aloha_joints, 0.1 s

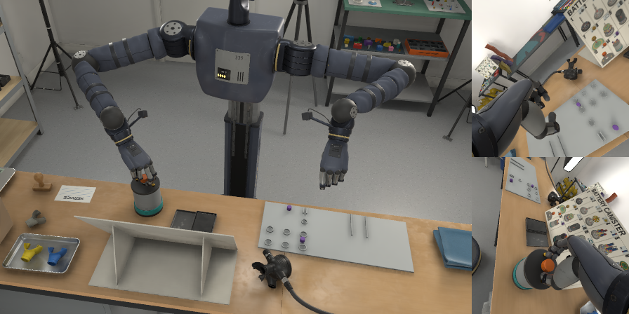R joints 68 61 -79 109 89 -50 -20, 492 -189 144, 0 -1 -100, 46 89 -1, 34, tips 15 23 124, 23 72 125, 6 72 125, -9 40 63, -21 40 58. L joints 99 93 -100 128 66 -61 41, 441 379 235, 0 0 -100, -100 1 0, 15, tips 17 -26 107, 17 -68 108, 6 -43 74, -10 -41 66, -22 -39 60. Torso joints 833. Base. Camera 1375 335 1112, -73 -18 -66, -26 96 3
[1.733, 1.626, -1.739, 2.237, 1.158, -1.057, 0.711, 0.15, 0.017, -0.026, 0.107, 0.017, -0.068, 0.108, 0.006, -0.043, 0.074, -0.010, -0.041, 0.066, -0.022, -0.039, 0.060, 1.187, 1.060, -1.385, 1.902, 1.550, -0.875, -0.346, 0.36, 0.015, 0.023, 0.124, 0.023, 0.072, 0.125, 0.006, 0.072, 0.125, -0.009, 0.040, 0.063, -0.021, 0.040, 0.058, 0.833, 0.000, 0.000, 0.000]

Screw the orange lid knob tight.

[1.732, 1.626, -1.740, 2.234, 1.159, -1.056, 0.709, 0.16, 0.017, -0.026, 0.107, 0.017, -0.068, 0.108, 0.006, -0.043, 0.074, -0.010, -0.041, 0.066, -0.022, -0.039, 0.060, 1.186, 0.978, -1.342, 1.739, 1.828, -1.061, -0.882, 0.36, 0.015, 0.022, 0.124, 0.023, 0.072, 0.125, 0.006, 0.072, 0.126, -0.010, 0.040, 0.065, -0.021, 0.040, 0.059, 0.833, 0.000, 0.000, 0.000]
